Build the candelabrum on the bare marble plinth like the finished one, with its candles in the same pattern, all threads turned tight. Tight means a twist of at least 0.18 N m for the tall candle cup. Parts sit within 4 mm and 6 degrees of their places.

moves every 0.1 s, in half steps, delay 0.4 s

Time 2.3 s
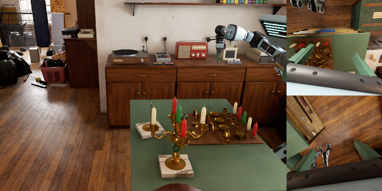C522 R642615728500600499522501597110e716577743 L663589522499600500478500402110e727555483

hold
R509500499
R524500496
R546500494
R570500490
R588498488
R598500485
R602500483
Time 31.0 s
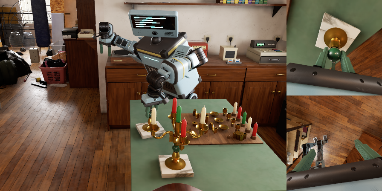C522 R426615759500600499437501578110e434596826 L512647555490598518412500453034e575579595

hold
hold
hold
hold
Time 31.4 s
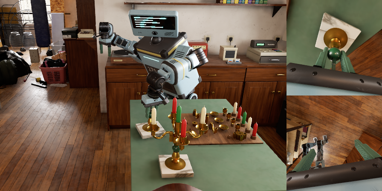C522 R426615759500600499437501578110e434596826 L512647555490598518412500453035e575579595

hold
L509496485
L518492466
L537490454495498503500
L554494455490494507500
L572502479484488508500
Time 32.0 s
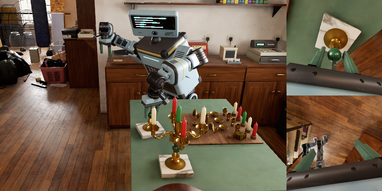C522 R426615759500600499437501578110e434596826 L512647555490598518412500453049e575579595

L578512509478484507497e623494519
L579516529477482505500
L582520537482482502500e630542529
L583522539486482497500e620584529
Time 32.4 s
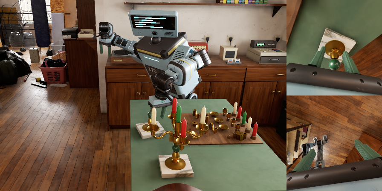C522 R426615759500600499437501578110e434596826 L522646546487598512413494450049e579581594

L583520539489480491500e597612527
L583520539490480485500
L590520541493480478500e550644532
L601520544497478471500
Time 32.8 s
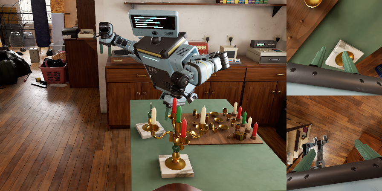C522 R426615759500600499437501578110e434596826 L538649551483598496420484442046e607584600

L605522543500478467500
L594522541499482469500e530542535
L564524527500488478500e528504525
L532526512e518490512
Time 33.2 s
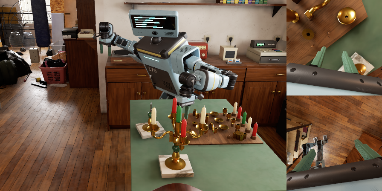C522 R426615759500600499437501578110e434596826 L559654560496599486429487430046e624613606

L511516502502498496500e508490504
L504506499
hold
hold
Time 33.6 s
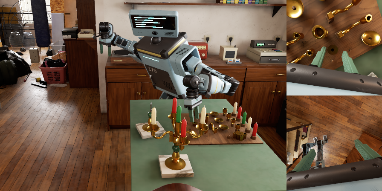C522 R426615759500600499437501578110e434596826 L574659567514598486437498423046e630625614

L501514502
L501528502
L500532500
L500524500
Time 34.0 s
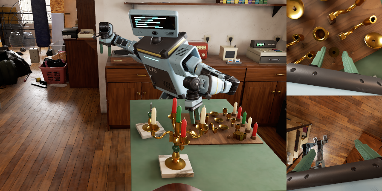C522 R426615759500600499437501578110e434596826 L575661567515598487437499422046e631624614

L501512502
L500504500
hold
L500502500499500498460
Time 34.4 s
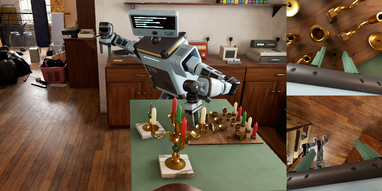C522 R426615759500600499437501578110e434596826 L575666568515598487437499422046e632625615

L500502500499500498460
L500502500500500500461
hold
hold
hold
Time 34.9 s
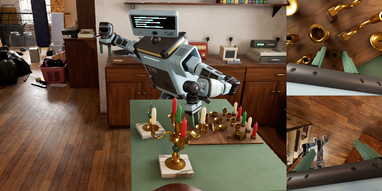C522 R426615759500600499437501578110e434596826 L575667568516598486437499422039e632625615

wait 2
L499482498
L493462497500504500500
L471444493500514500500
L446438488502526499500
L429438482500534500500
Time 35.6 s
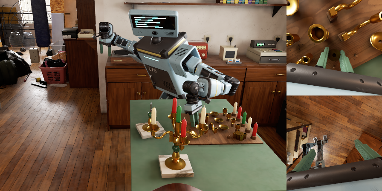C522 R426615759500600499437501578110e434596826 L575667568516598486437499422030e632625615

L423442481500538500500
L421444482500538500500
L421444482501538502500
L421444482501538502500e444424477
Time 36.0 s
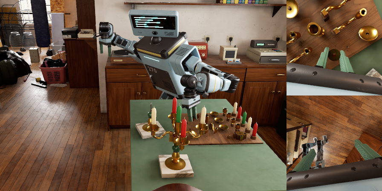C522 R426615759500600499437501578110e434596826 L569656566515598485429500429030e628618610

L419444482498538501500e440430482
L419444482498538501500
L421442482500538500500
L421444482500538500500
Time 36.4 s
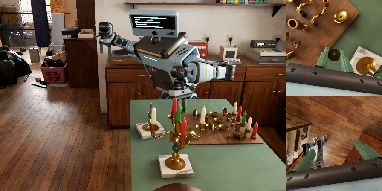C522 R426615759500600499437501578110e434596826 L552644562510598481412500452030e618597602

L421444482499538503500
L421444482499538503500
L424452483500536500500
L442480488500528500500
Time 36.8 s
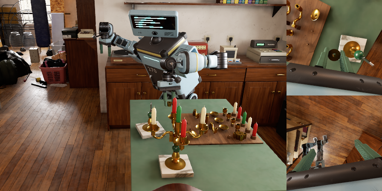C522 R426615759500600499437501578110e434596826 L535631559504598479402500479030e604582599

L461508492498518501500
L482522495498508501500
L496522498
L502514499
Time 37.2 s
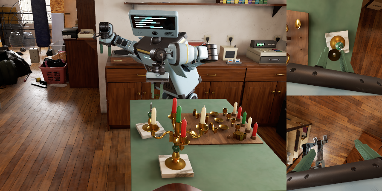C522 R426615759500600499437501578110e434596826 L517620555498598479400499508030e588573598

L501506502
hold
hold
L502502499501500497500
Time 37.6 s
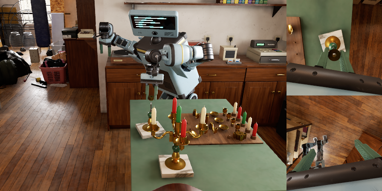C522 R426615759500600499437501578110e434596826 L512623554496598479401499516030e584573598

L502506499
L500514500499500496500
L500518500
L500520500
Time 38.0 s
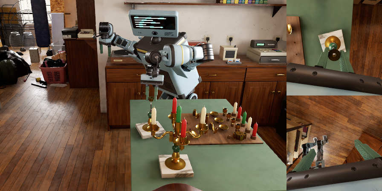C522 R426615759500600499437501578110e434596826 L512624554496598479401499516030e585573598

L502522499
L500528500
L500534500
L500540500
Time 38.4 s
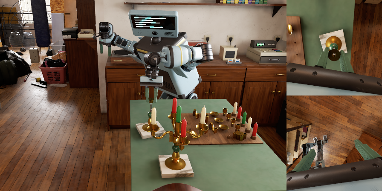C522 R426615759500600499437501578110e434596826 L512626554498598479401502516030e583573597

L500540500
L500532500
L501522502
L501510502
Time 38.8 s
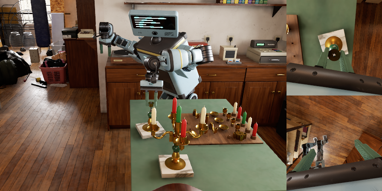C522 R426615759500600499437501578110e434596826 L512632554498598479401502516030e584575597

hold
hold
L500502500502500499516
hold
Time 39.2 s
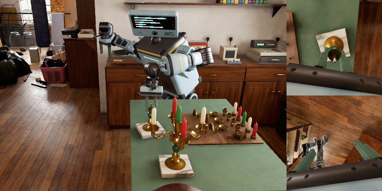C522 R426615759500600499437501578110e434596826 L512639554498598479401502516030e584578596

hold
hold
hold
hold
L498496482
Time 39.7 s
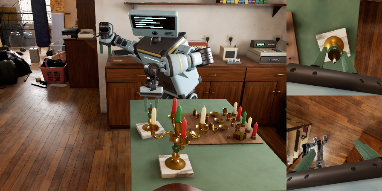C522 R426615759500600499437501578110e434596826 L512640554499598479401502516046e583578596

L496492462
L503490443500492500500
L518490436500478500500
L553498453503452501500
L588510478504430499500
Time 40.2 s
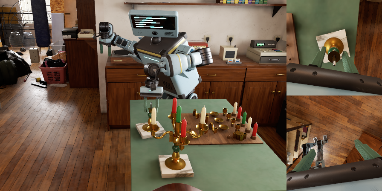C522 R426615759500600499437501578110e434596826 L512639551499598479401502516046e583578596

L607514492504418502500e562516500
L612516498504414502500e568522501
L610518499504414502500
L608518501504412502526
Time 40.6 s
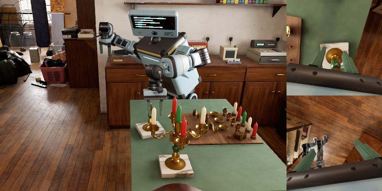C522 R426615759500600499437501578110e434596826 L520639540504598482401502490046e579579595

L606518502502412503500
L607518499502412503500
L604518498503414505500
L604516498501414504500
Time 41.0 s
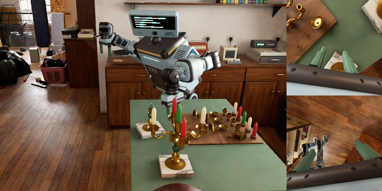C522 R426615759500600499437501578110e434596826 L544642540511599490427501432046e594583596

L604518498498412504500
L604518498498414504500
L606518497499414506500
L602516495498414504500
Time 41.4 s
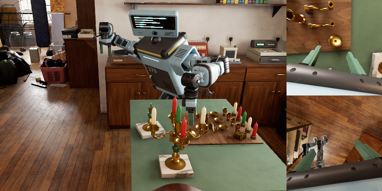C522 R426615759500600499437501578110e434596826 L567646539510599500484502401072e608590599

L604518494497412502500
L604516494494414502500e528562527
L604516494494414502500e523546523
L604514494493416500500
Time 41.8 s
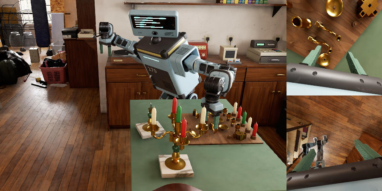C522 R426615759500600499437501578110e434596826 L590650539504600504548502412072e621604604

L592514494494426499500
L572514493496442498500
L544518495496464498500
L518522498497486499500
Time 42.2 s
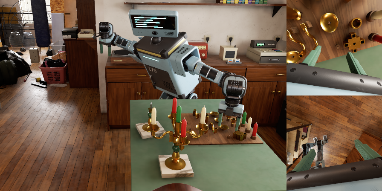C522 R426615759500600499437501578110e434596826 L613654538499600502591502460072e627617609

L504516499
hold
hold
hold
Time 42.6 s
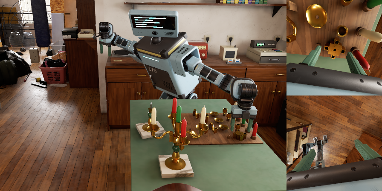C522 R426615759500600499437501578110e434596826 L626658537498600499600502495072e629622612

L498514501
L498528501499498498500
L500530500
L499522498500500500500
L500512500
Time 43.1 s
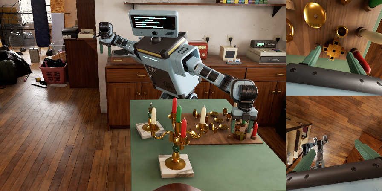C522 R426615759500600499437501578110e434596826 L626659537498600499600501495072e629623612

L500508500502500499460
L500508500502500499460
L501508502502500499460
L503508501502500499490
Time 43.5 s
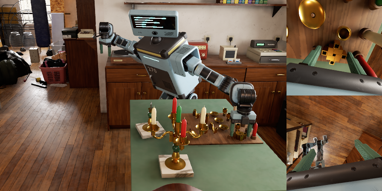C522 R426615759500600499437501578110e434596826 L626664537499600499600501496072e630626613

L503508501502500499490
L503508501500500500490
hold
hold
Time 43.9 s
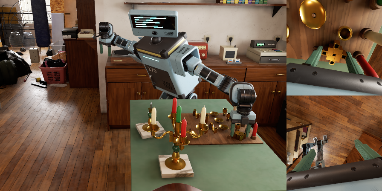C522 R426615759500600499437501578110e434596826 L626664537499600499600501496064e629625613

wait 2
L503490501
L501470502
L485444503499504498500
L464432504499510498500
L436440509500520500500
L413454514503526501500
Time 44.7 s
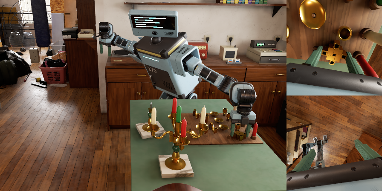C522 R426615759500600499437501578110e434596826 L626664537499600499600501496064e629625613

L402462515502530499500
L400462516500530500500
L398462517499530503500
L398462517501530502500
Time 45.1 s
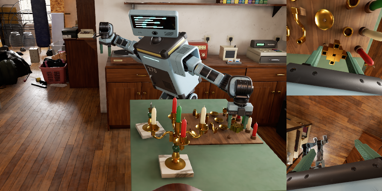C522 R426615759500600499437501578110e434596826 L618652538499600499599501488064e629622612

L400462516501532502500
L400462516501532502500
L400462516501530502500
L399462514498530501500e460424479
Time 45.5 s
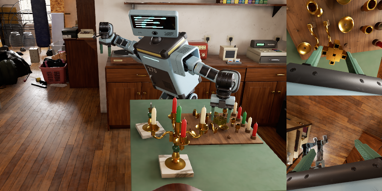C522 R426615759500600499437501578110e434596826 L597644542500600499594500466064e626616608

L399462514498532501500e455432482
L400462516501532502500
L397460515501530502500
L399460514500530500500
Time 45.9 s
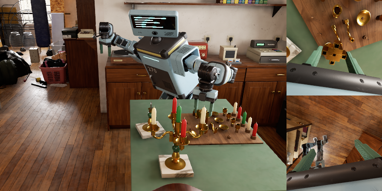C522 R426615759500600499437501578110e434596826 L576636545500600500584500445064e621601604

L399460514498530501500
L400462516499530503500
L402462515501530502500
L401462513500530500500
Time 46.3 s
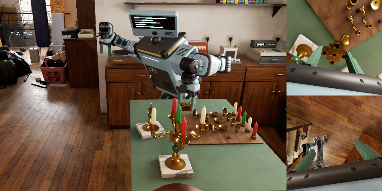C522 R426615759500600499437501578110e434596826 L554629548499600500569500427064e610586600

L403466513500530500500
L413472514498528501500
L442496510498518501500
L470522505500510500500
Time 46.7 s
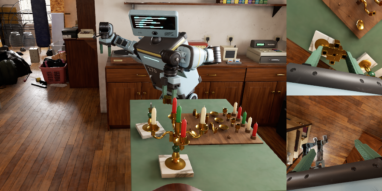C522 R426615759500600499437501578110e434596826 L532620551499600500550501413064e593575598

L488528500
L496522501
L500512500
hold
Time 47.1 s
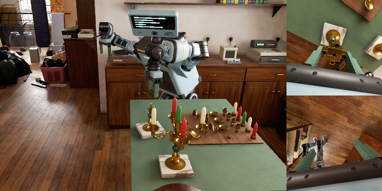C522 R426615759500600499437501578110e434596826 L514616554499600500532500405064e577570598

hold
hold
hold
L501496502
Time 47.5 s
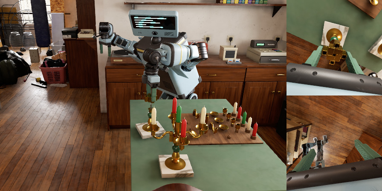C522 R426615759500600499437501578110e434596826 L512621554499600500531500405064e576572597

hold
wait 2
L501502502
L502506503
L501508502
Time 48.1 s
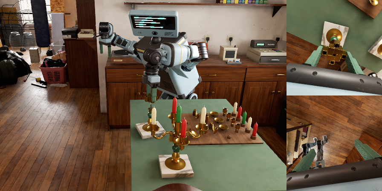C522 R426615759500600499437501578110e434596826 L512621554499600500531500405064e576572597

L501510502
L500512500
L500514500
L500516500
L501518502
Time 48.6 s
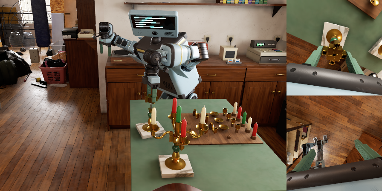C522 R426615759500600499437501578110e434596826 L512622555499600500531500405064e577572597

L501518502
L500516500
L500516500
L500516500
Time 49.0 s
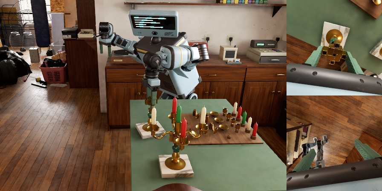C522 R426615759500600499437501578110e434596826 L512626555499600500531500405064e577574597

L500516500
L500512500
hold
L501500502
